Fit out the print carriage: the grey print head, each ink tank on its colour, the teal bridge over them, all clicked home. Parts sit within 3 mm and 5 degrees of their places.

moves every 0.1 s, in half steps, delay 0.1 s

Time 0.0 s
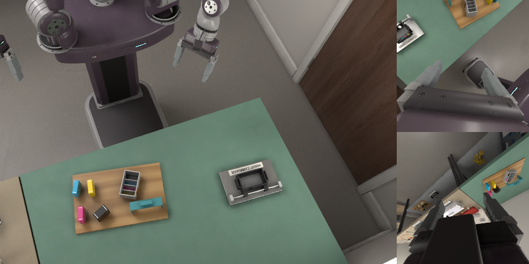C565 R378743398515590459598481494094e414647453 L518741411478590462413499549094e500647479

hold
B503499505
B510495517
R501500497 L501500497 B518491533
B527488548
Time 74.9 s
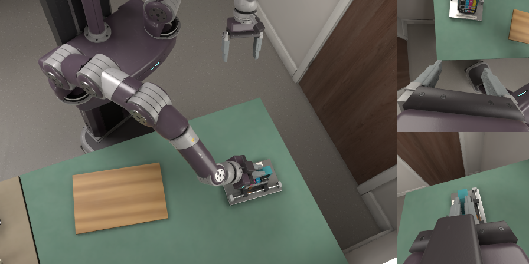C565 R580778345578557525530500405013e490701360 L560741428507590457402499481094e501647468

R497516499
R497518499500500500500
R498520501
R498520501
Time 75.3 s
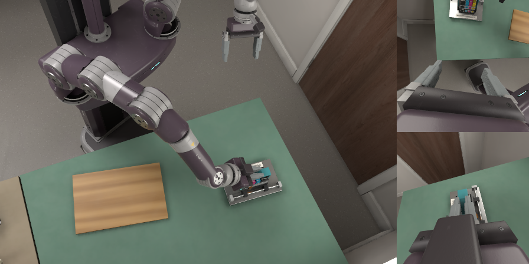C565 R580782345578557525530501405013e490704360 L560741428507590457402499481094e501647468

R498518501
R496524502
hold
R498522501
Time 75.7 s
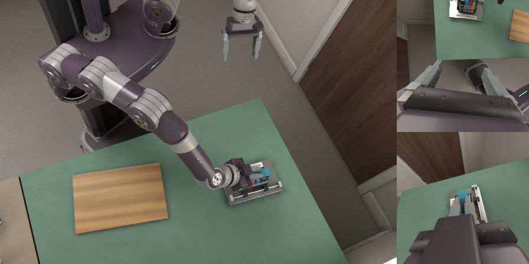C565 R580783345580555525530500405013e491706359 L559741429507590457402499481094e502647468

R498510501
R498500501
hold
hold
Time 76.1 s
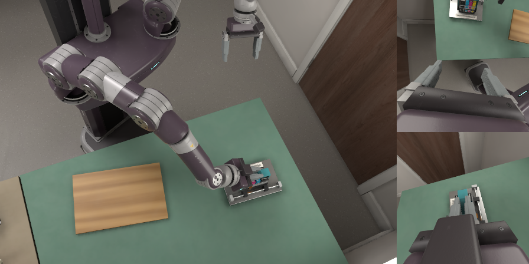C565 R580783345579556525530500405013e491706359 L560741428507590457402499481094e502647468

hold
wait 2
R496500502499500503523
hold
R498500501
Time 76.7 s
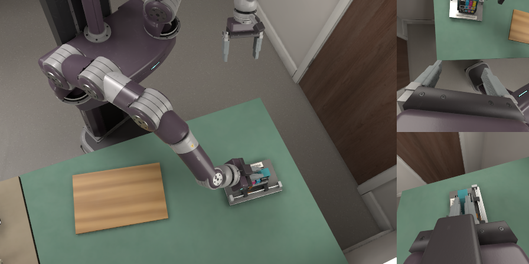C565 R580784345579556525530500405021e491706359 L560741428507590457402499481094e502647468

hold
R496488502
R496472502
R484456507
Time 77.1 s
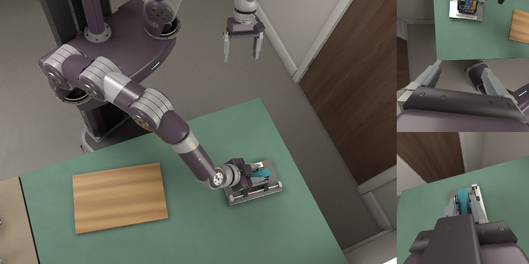C565 R580783345578557525530500405036e491705360 L560741428507590457402499481094e501647468

R461440516
R437436526
R421444534
R414452537
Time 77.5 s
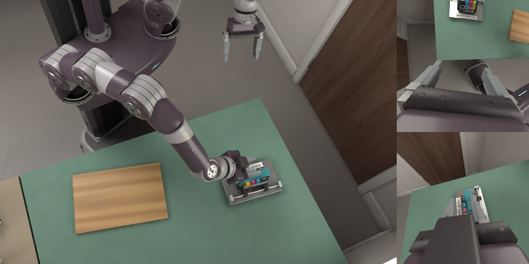C565 R573772348579557524530500404036e485691362 L560741428507590457402498481094e501647468

R414456539
R427464533
R449474523
R471486513
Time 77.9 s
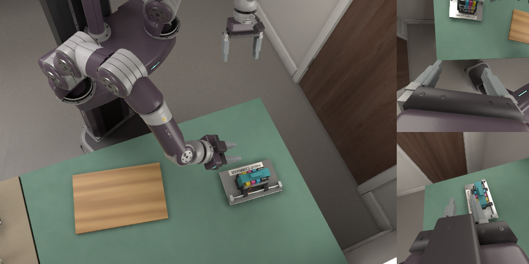C565 R556762355579556524529500404036e474676367 L560741428507590457402498481094e502647468

R488496508
R495498504
hold
hold
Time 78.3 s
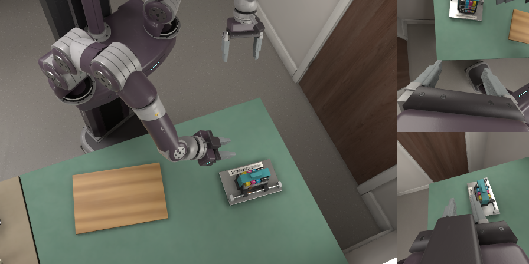C565 R552760357579557525530500405036e472674369 L560741428507590457402499481094e502647468

hold
hold
hold
hold
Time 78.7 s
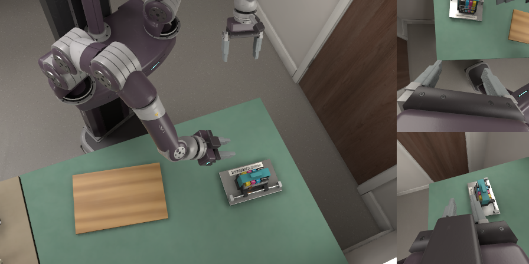C565 R552760357578557525530500405036e472673369 L560741428507590457402499481094e502647468

hold
hold
hold
hold
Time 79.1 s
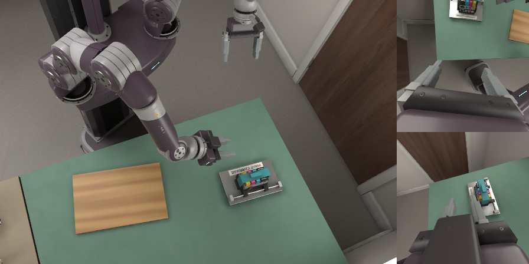C565 R552760357578557525530500405036e472673369 L560741428507590457402499481094e502647468

done
